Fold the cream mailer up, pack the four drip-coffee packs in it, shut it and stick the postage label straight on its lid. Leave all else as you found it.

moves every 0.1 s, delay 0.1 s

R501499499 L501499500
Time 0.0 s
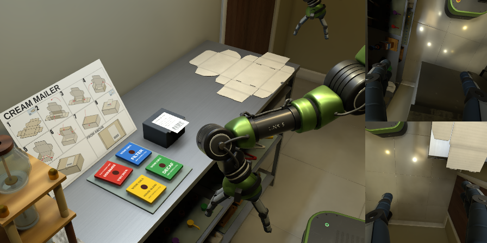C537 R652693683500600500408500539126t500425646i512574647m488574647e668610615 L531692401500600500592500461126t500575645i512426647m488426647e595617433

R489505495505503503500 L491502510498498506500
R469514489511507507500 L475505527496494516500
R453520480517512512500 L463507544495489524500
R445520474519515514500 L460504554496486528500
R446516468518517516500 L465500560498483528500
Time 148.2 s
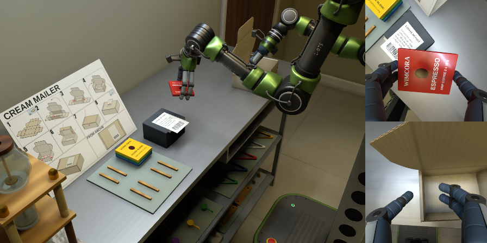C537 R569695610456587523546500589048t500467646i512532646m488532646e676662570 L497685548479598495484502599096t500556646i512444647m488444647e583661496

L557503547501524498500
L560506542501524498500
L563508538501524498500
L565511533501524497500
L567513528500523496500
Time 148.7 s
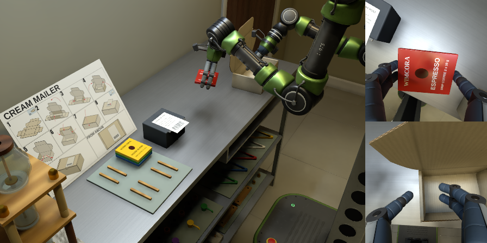C537 R569695610456587523546500589048t500467646i512532646m488532646e676662570 L522687569480598503521501598096t500556646i512444647m488444647e590663496

L569517520499523495500
L566518514498522495500
L546513507499515497500
L523506502500508498500
hold
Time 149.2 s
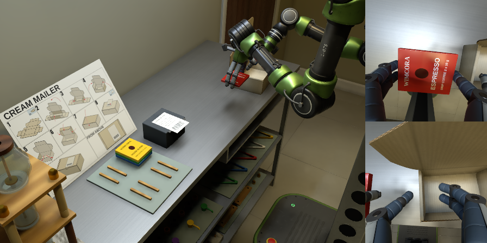C537 R569695610456587523546500589048t500467646i512532646m488532646e676662570 L550694578487599507552501585096t500556646i512444647m488444647e597663492

hold
hold
hold
hold
L501500499
hold
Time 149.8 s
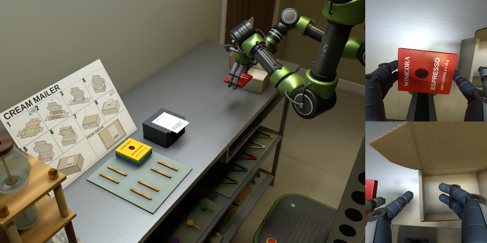C537 R569695610456587523546500589048t500467646i512532646m488532646e676662570 L552694578488599507554500584096t500556646i512444647m488444647e597663491

L500500499
L500500499
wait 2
R516498516501502498500
R532498534502504497500 L502499502
R543497546503506496500 L510500514500499500500
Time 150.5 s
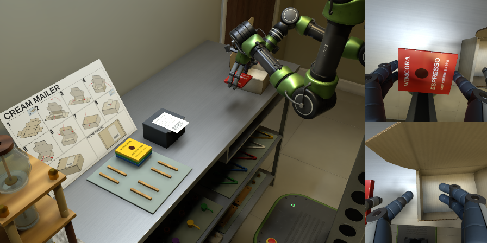C537 R572695613457587524547499588048t500467646i512532646m488532646e676662570 L552695578488599507554500584096t500556646i512444647m488444647e597663491

R546498549503507495500 L520501529
R547497549503507494500 L527501540500498500500
R547497550503507494500 L529501543500498500500
R546497550503507494500 L528501544
R546498549503507494500 L528502543500498500500
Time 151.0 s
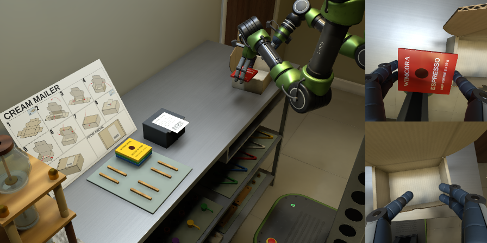C537 R590694633465588531554493584048t500467646i512532646m488532646e672662565 L559695590488599507552501585096t500556646i512444647m488444647e595663497

R546497549503507495500 L529502543
R544497546503507495500 L529501543501498500500
R531498532 L529501543
R516499515 L528501543501498500500
R505499504 L528502543
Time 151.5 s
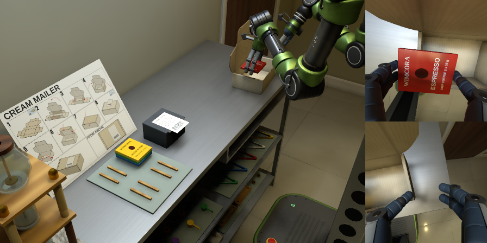C537 R609693654474589537562486578048t500467646i512532646m488532646e665663569 L573697612488599506550501587096t500556646i512444647m488444647e593660510

L525505541
L518517535501499500500
L510529527
L502540516
L498542508
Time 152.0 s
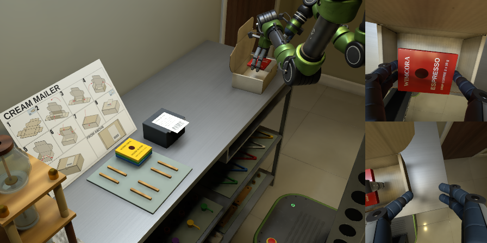C537 R610693655475589537562485577048t500467646i512532646m488532646e665663570 L582704628488599505548501588096t500556646i512444647m488444647e594656524

L497539501
L498531499
L500525498
L500520499
L501513499
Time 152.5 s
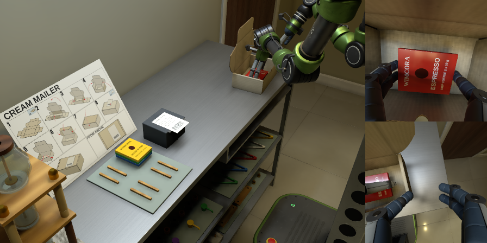C537 R610693655475589537562485577048t500467646i512532646m488532646e665663570 L581719630488599506548501588096t500556646i512444647m488444647e593655526

L500506499
hold
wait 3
R500499498
R499499497
hold
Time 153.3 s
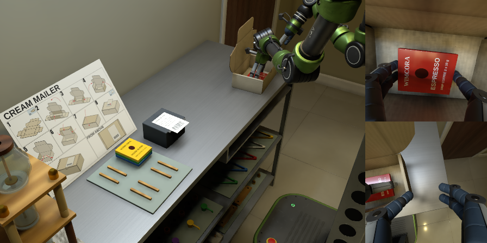C537 R610693655475589537562485577048t500467646i512532646m488532646e665663570 L581722630488599506548501588096t500556646i512444647m488444647e593655526

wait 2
Lt500496500i500503500m500503500
Lt500499500i500501500m500501500
Lt500501500i500499500m500499500
Lt500502500i500498500m500498500
Lt500503500i500496500m500496500
Lt500504500i500495500m500495500
Lt500508500i500493500m500492500
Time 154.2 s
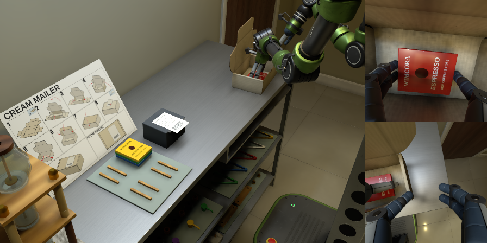C537 R610693655475589537562485577048t500467646i512532646m488532646e665663570 L581722630488599506548501588100t500559645i512442647m488441647e593655526

Lt500507500i500494500m500494500
hold
hold
L500496498
L501482497
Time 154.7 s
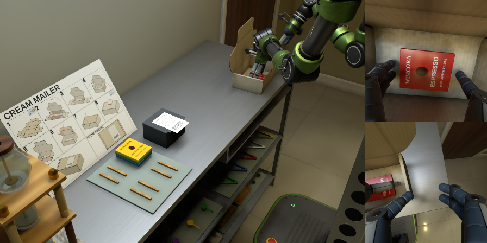C537 R610693655475589537562485577048t500467646i512532646m488532646e665663570 L581722630488599506548500588116t500567645i512434647m488434647e593655526

L503465496
L505454494
L506451490
L507451487
L506454481
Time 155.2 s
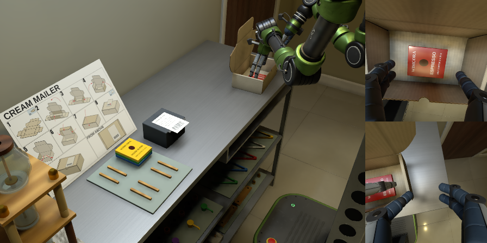C537 R610693655475589537562485577048t500467646i512532646m488532646e665663570 L582708628488599507548500588116t500567645i512434647m488434647e594656523

L499468463499497499500
L489483444498493498500
L477491433497489498500
R500498498 L467492432498487498500
L457490437498484499500
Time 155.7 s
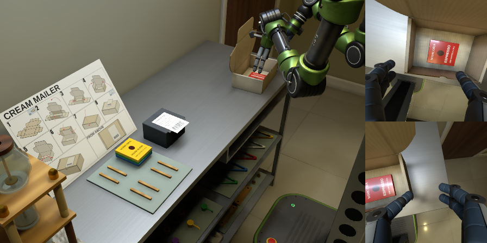C537 R610693655475589537562485577048t500467646i512532646m488532646e665663570 L580695611489599504542501591116t500567645i512434647m488434647e595661510

L450489442499482499500
L445489447499480500500
L442490450499480501500
L440490452499479502500
L439491453499478502500
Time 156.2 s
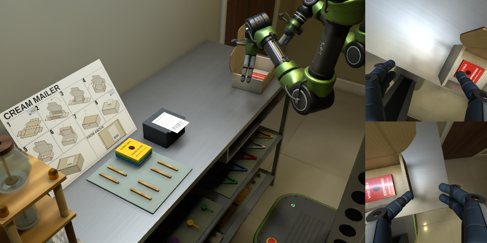C537 R609693655475589537562485577048t500467646i512532646m488532646e665663570 L558690585490599501516501599116t500567645i512434647m488434647e596663494

L438492453499478502500
L437494453499478502500
L437495453500478502500
L438497453500478502500
L439498451499479502500
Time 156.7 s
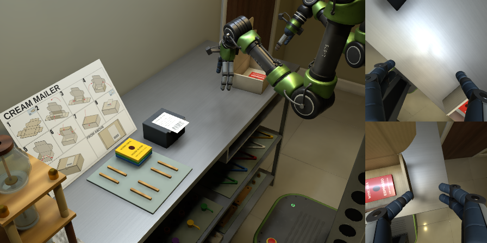C537 R609693655475589537562485577048t500467646i512532646m488532646e665663570 L531687565489599497483502599116t500567645i512434647m488434647e596663491

L440500450499479502500
L441501448499480502500
L442502447499480502500
L443504446499481502500
L444505445499481502500
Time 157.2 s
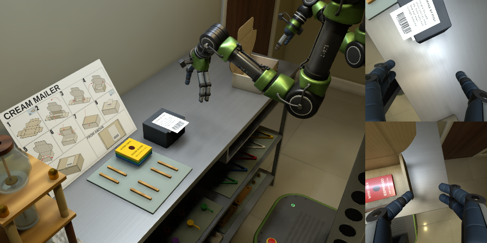C537 R609693655475589537562485577048t500467646i512532646m488532646e665663570 L505687543489599493453501589116t500567645i512434647m488434647e590663492

L446507444500482502500
L447508443500482501500
L448511442500483501500
L448513442500483500500
L448517443501484500500
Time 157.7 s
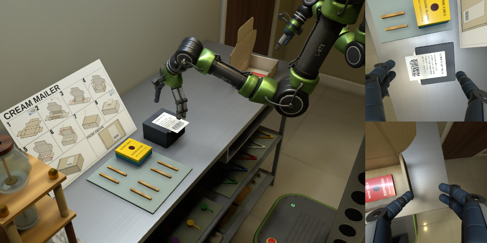C537 R609693654475589537562485577048t500467646i512532646m488532646e665663570 L481690518491599490431501572116t500567645i512434647m488434647e578661492

L447521446502485499500
L447529454503486498500
L449533465504488498500
L464526479504492499500
L482513490502496500500
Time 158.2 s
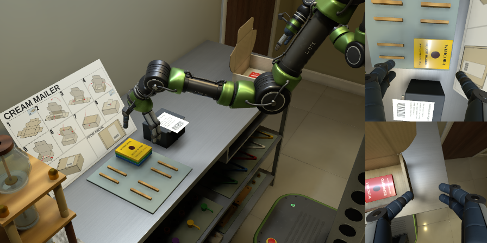C537 R609693654475589537562485577048t500467646i512532646m488532646e665663570 L458701497496600492417501555116t500567645i512434647m488434647e561655488

hold
hold
hold
hold
hold
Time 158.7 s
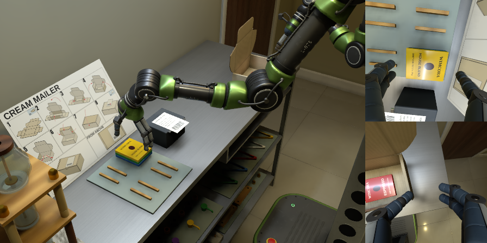C537 R609693654475589537562485577048t500467646i512532646m488532646e665663570 L453704494497600494415500552116t500567645i512434647m488434647e557653487

L500500501
hold
L501499501
L502499501
hold
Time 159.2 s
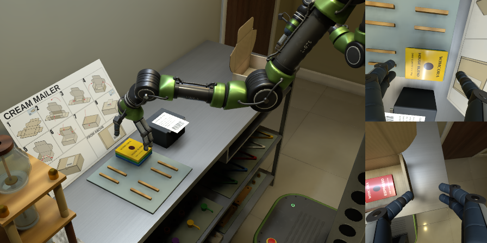C537 R609693654475589537562485577048t500467646i512532646m488532646e665663570 L453705495497600494415500552116t500567645i512434647m488434647e556653488

hold
hold
L501513500
L502526500
L502532500
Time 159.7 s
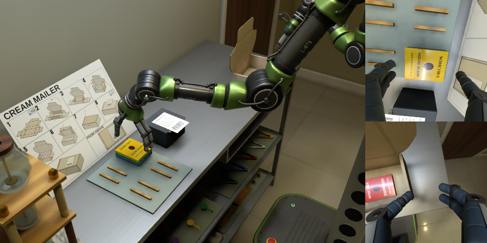C537 R609693654475589537562485577048t500467646i512532646m488532646e665663570 L453707495497600494415500552116t500567645i512434647m488434647e557653488

L502529499
L501524499
L501520499
L501512500
hold
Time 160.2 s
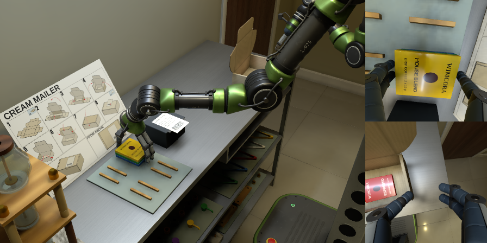C537 R609693654475589537562485577048t500467646i512532646m488532646e665663570 L453719495497600494415501552116t500567645i512434647m488434647e556653488

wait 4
L502498500
hold
hold
hold
Lt500496500i500504500m500504500
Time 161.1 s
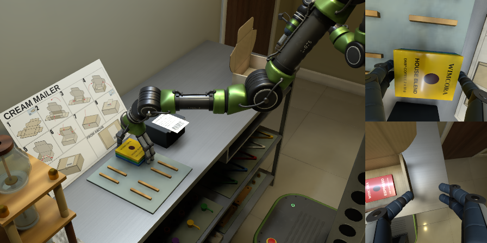C537 R609693654475589537562485577048t500467646i512532646m488532646e665663570 L454720495497600494415500552116t500567645i512434647m488434647e556653488

Lt500488500i500512500m500512500
Lt500488500m500512500
Lt500498500i500501500m500501500
Lt500497501i500501501m500501501
Lt500496501i500503501m500503501
L501498499t500493500i500506500m500506500
L501491499t500495500m500505500
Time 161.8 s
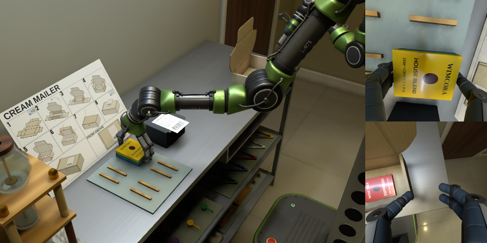C537 R609693654475589537562485577048t500467646i512532646m488532646e665663570 L453720495497600494415500552098t500557646i512442647m488442647e556653488

L501483500i500504500
L501477500
L501476500
L501482500
hold
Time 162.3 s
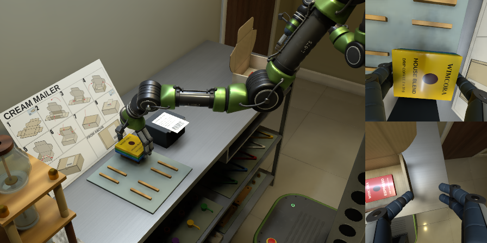C537 R609693654475589537562485577048t500467646i512532646m488532646e665663570 L454713495497600494415500552096t500557646i512443647m488444647e557653488

hold
hold
L514480493497505502500
L528462490494511504500
L538452506493518505500
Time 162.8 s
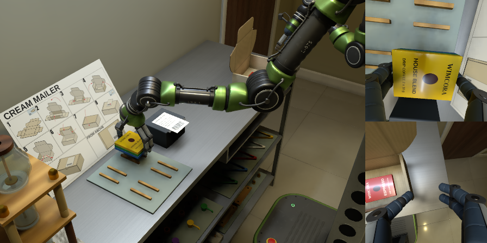C537 R609693654475589537562485577048t500467646i512532646m488532646e665663570 L454710494496600493415500553096t500557646i512443647m488444647e558654488

L540456530494522504500
L539466551495525503500
L537475561497525502500
L536482565499525501500
R499500498 L536486566500524501500
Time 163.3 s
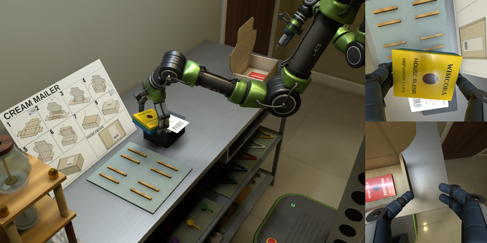C537 R610693654475589537562485577048t500467646i512532646m488532646e665663570 L470693507486598487437501577096t500557646i512443647m488444647e573659490

R490500490501501499500 L539490565500524500500
R480500480501502498500 L542492564500524500500
R472500473501502498500 L544495562501524500500
R470499470500502498500 L547497560501524499500
R470499468500502499500 L550499557501524499500
